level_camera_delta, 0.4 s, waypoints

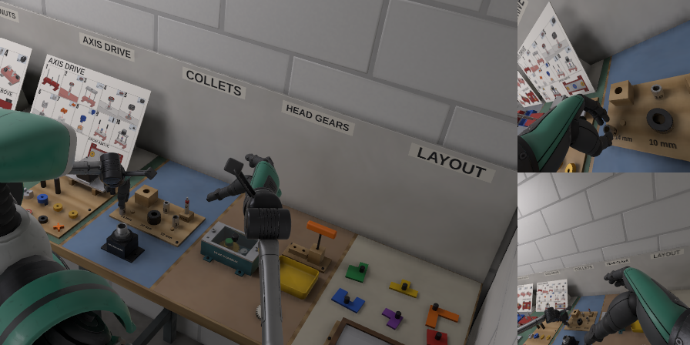R 19 665 941, -57 52 63, 59 -27 76, 96, tips 15 -12 123, 21 106 124, 4 106 125, -13 107 122, -28 104 102. L -283 1097 1384, -1 100 1, 8 1 -100, 19, tips 16 -32 123, 23 -66 124, 6 -67 124, -10 -40 65, -22 -39 59. Base. Camera 1148, 6 57 82, 99 -10 0

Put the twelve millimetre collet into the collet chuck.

R500500500t500500500 L500506500500500500509t499505502i501498501m500499501r500500501l500500500 B500500500
